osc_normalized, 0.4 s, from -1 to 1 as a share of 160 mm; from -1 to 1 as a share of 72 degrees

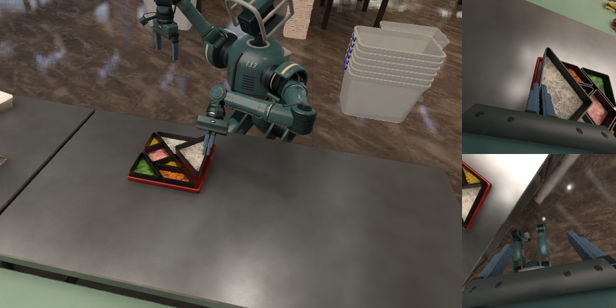R 378 -175 255, 0 0 -100, 0 -100 0, 110. L 507 255 81, 59 41 -69, 62 -78 7, 3. Base. Camera 1071 940 837, -54 -54 -65, -75 66 7

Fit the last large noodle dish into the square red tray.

[0.000, 0.000, 0.000, 0.000, 0.000, 0.000, -1.00, 0.001, 0.000, -0.048, 0.000, 0.000, 0.000, 1.00, 0.000, 0.000, 0.000]
